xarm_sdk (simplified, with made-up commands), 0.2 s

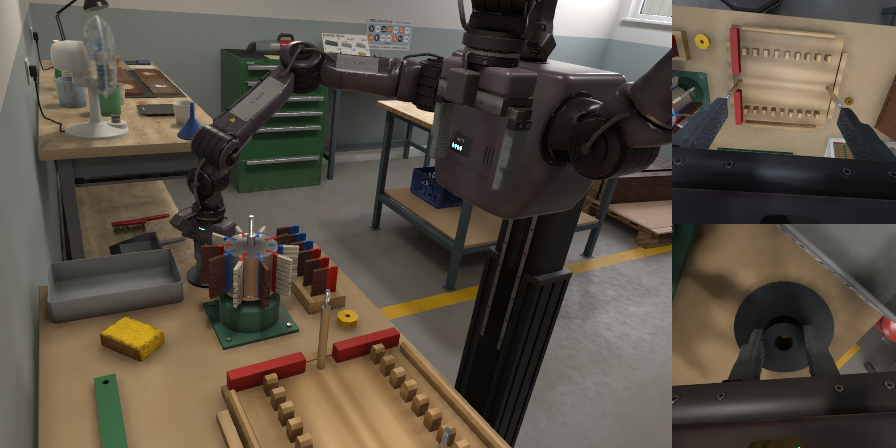R 573 -276 21, 0 0 -100, 63 -78 0, 38. L 374 238 424, 0 0 -100, 0 100 0, 110. Base. Camera 812 688 609, -45 -79 -43, -89 46 9
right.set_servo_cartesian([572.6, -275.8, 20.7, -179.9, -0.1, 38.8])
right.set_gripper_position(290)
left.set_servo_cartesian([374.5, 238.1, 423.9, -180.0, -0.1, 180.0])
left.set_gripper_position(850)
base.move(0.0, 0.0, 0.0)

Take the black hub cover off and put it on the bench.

right.set_servo_cartesian([571.7, -275.5, 20.5, -179.8, 0.1, 38.9])
right.set_gripper_position(445)
left.set_servo_cartesian([374.3, 238.1, 423.8, -179.9, -0.1, 180.0])
base.move(0.0, 0.1, 0.0)
